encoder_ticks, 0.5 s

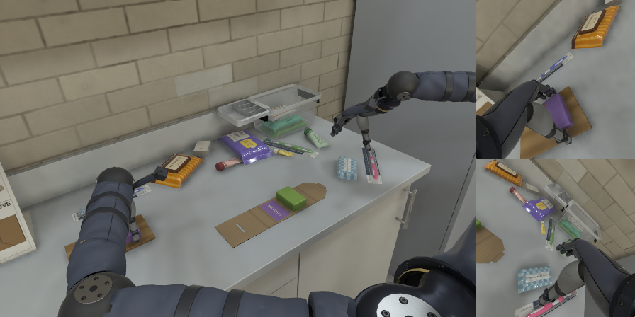R joints 111 64 -106 111 72 -59 46, 568 -277 114, 6 1 -100, 99 12 6, 96, tips 15 -12 123, 21 106 124, 4 106 125, -13 107 122, -28 104 102. L joints 91 53 -95 72 76 -52 28, 691 381 33, 0 0 -100, -100 -4 0, 94, tips 15 8 124, 21 -100 126, 4 -101 125, -13 -102 121, -28 -101 104. Torso joints 646. Base. Camera -9 444 600, 74 -42 -52, -53 -85 -6
3313,2775,844,3306,2868,1372,2570,96,15,-12,123,21,106,124,4,106,125,-13,107,122,-28,104,102,3085,2647,962,2868,2909,1458,2365,94,15,8,124,21,-100,126,4,-101,125,-13,-102,121,-28,-101,104,646,0,0,2048

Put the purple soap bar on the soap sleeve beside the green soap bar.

3313,2776,843,3306,2868,1372,2570,96,15,-12,123,21,106,124,4,106,125,-13,107,122,-28,104,102,3079,2648,960,2870,2904,1466,2369,77,15,-5,124,21,-92,125,4,-89,125,-13,-90,121,-28,-92,108,646,0,0,2048
